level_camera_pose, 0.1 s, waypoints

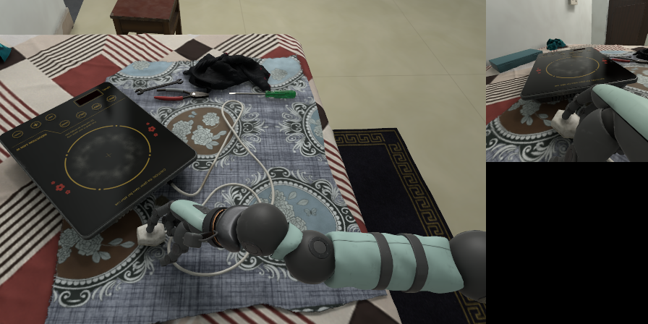R -123 585 249, -58 76 -29, -41 3 91, 37, tips 15 11 124, 24 81 125, 5 43 74, -11 40 66, -27 38 59. Camera 635, 5 79 61, 100 -6 0
R469646312442576471459503591037t500500500i500500500m500500500r500500500l500500500

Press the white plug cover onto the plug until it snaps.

R470649312443577471459504591036t500499500m500499500r500500499
